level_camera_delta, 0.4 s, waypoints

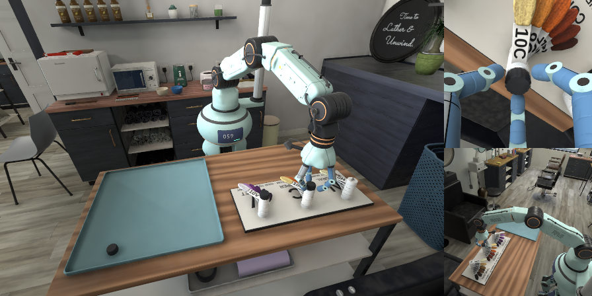R 265 457 498, 0 100 0, 92 0 40, 36, tips 0 -26 146, 22 13 146, -23 13 147. Base. Camera 567, -2 53 85, 100 3 0

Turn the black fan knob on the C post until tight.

R500500500500396501501t500500500i500500500m500500500 B500500500
